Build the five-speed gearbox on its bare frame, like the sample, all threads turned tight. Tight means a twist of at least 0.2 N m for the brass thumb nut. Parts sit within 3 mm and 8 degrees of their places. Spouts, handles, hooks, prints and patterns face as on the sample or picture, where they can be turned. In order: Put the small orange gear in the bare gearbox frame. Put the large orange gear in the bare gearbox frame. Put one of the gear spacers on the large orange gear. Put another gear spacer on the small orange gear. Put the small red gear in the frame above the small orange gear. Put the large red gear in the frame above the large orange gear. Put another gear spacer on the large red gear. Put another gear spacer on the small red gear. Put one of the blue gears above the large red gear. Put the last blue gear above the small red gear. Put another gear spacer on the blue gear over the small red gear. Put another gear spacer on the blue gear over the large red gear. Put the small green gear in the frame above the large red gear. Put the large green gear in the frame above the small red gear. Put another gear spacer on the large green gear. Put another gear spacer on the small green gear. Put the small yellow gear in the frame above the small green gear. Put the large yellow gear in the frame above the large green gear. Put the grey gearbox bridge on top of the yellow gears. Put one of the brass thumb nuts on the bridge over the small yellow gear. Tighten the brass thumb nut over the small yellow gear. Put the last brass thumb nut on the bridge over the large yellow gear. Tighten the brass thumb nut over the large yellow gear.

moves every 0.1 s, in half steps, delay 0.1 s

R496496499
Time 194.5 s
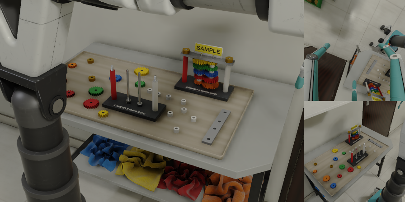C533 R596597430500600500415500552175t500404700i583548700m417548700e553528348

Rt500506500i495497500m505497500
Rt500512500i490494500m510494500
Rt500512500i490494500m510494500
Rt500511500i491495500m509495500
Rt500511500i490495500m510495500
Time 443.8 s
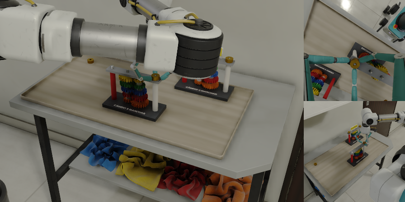C533 R502652509500600501406500533032t500478667i519511667m481511667e518577418

R496498499500354500500
R498498499501354498500
R497498501501362498500
R498498499501400498500
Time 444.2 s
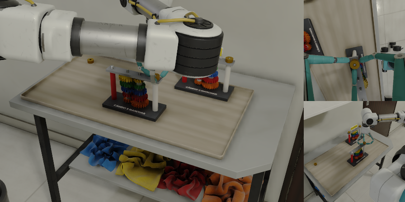C533 R502652509500600500412500453032t500478667i519511667m481511667e518576418

R497498501500444500500
hold
R498498499500492500500
hold
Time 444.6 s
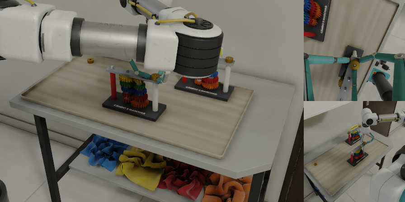C533 R502652509500600500440500420032t500478667i519511667m481511667e518576418

hold
hold
Rt500505500i496498500m504498500
hold
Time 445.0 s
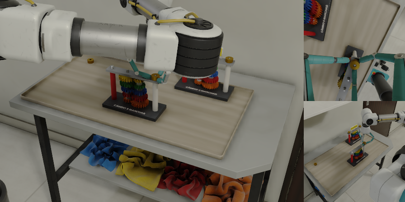C533 R502652509500600500441500419032t500478667i519511667m481511667e518576418

R496496499500502500500t500505500i496497500m504498500
R496496499500510500500t500501499i498499499m502499499
R498496499500546500500t500507496i491495495m509495495
R497498501500588500500t500511492i486492491m514492491e500498500
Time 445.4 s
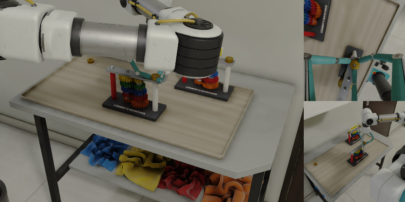C533 R502652509500600500439500421024t500482667i516509668m483510667e518576418

R497496501500622500500i486493492m513492492
R497496501500638500500t500509495i487494493m512492493
R497496501500642500500t500508496
R497496501500644500500t500509495i484494492m513490492e500498500
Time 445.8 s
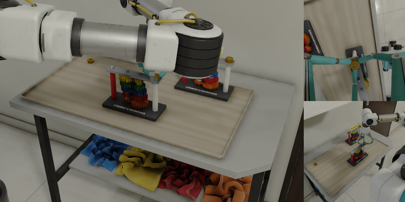C533 R502652509500600500403500475021t500484665i516508667m485510666e518576418

R497496501501646498500t500511494i482493490m514489491
R497494501501646498500t500512493i481493489m516488490
R497494501500646500500
R497494503500646500500
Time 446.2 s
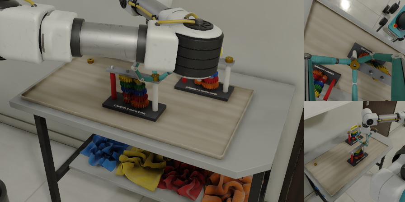C533 R502652509500600501415500553021t500484665i516507666m485510666e518576418

R497494503500644500500m515489490
R497494503500644500500e499500502
R497494503500644500500
R499494504500644500500
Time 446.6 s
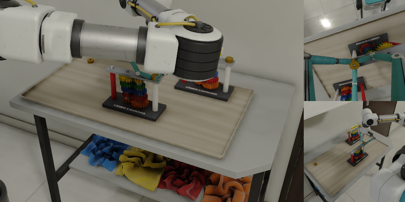C533 R502652509500600501480499598021t500484665i516507666m485509666e518578418

R499494502500630500500i481495490
R499494502500614500500
R499494502500600500500
R499494502500596500500e500498500
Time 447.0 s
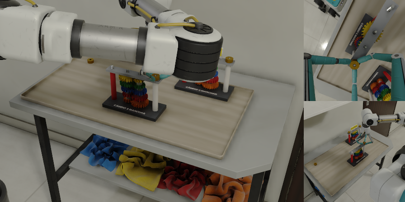C533 R502652509500600501550499587021t500484665i516507666m485509666e517578418

R499494502500594500500
R499494502500594500500
R499494502500594500500t500511494i481496490m514488490
R499494502499594502500
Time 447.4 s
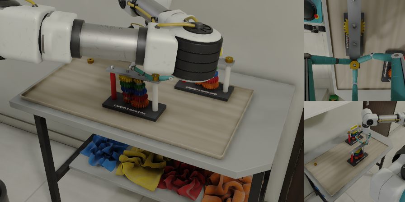C533 R502652509501600500587499550021t500484665i516506666m486511666e517578418

R499494502499594502500i480498490m512486491
R499494502500590500500
R499494502500574500500e501496498
R497498497500478500500i480501490m511482490
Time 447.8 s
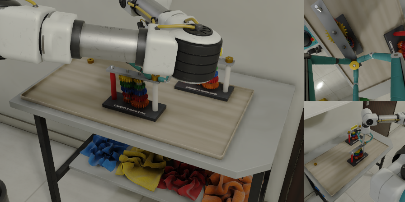C533 R502652509500600500600500502021t500484665i515504666m486514667e517579418

hold
Ri481503490m511480489
R498498495
hold
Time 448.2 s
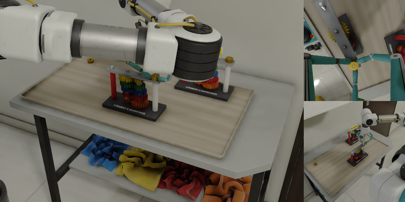C533 R502652509500600500599500516021t500484665i513507666m484512667e517578418

hold
R499498496500508500500
R499498497499518502500i484501492m514481489
R499498497499518502500
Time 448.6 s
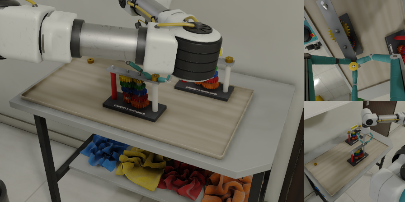C533 R502652509500600500599500515021t500484665i512507665m483512667e517578418

hold
Rt500513494i488496493m516480487
hold
Rt500514493i487495493m517480486
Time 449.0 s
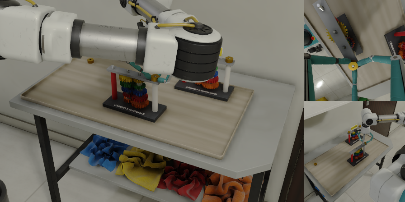C533 R502652509500600500600500509021t500483666i509510665m483511667e517579418

Ri488495493m516480486
hold
Ri489495494m515481487
R496498501
Rt500513493i490495495
hold
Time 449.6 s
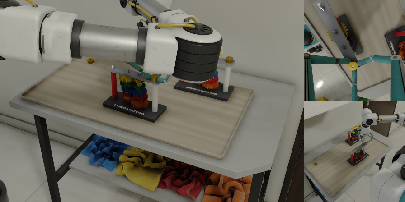C533 R502652509500600500600500509021t500483666i509510665m483511667e517579418

hold
Rt500507497i495497498m509490494
R497496501t500501500i499500500m501500500
R497484501t500499500i501500500m499500500
R497470503t500499500i502501500m499501500
R491446508501496498500t500498500m498501500
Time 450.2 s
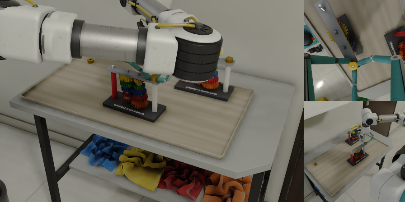C533 R502651509499600500600501509024t500481667i510510665m482511667e517579418

R480430514501490498500t500498500i503502500m498501500
R454432537500480500500t500495500i509503501m496502500
R431446561500474500500i509502501m498501500
R408474583500468500500t500497501i507501502m499500500
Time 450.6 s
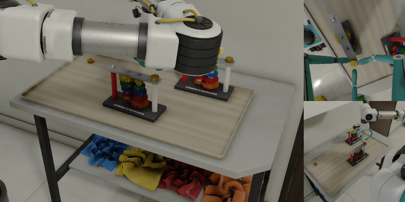C533 R498642512500600500599500515033t500477667i516513666m478513667e518576422

R400498595500466500500
R397522598500466500500i502500501e480520622
R401538599500466500500e472524619
R404550600500464500500e464530619
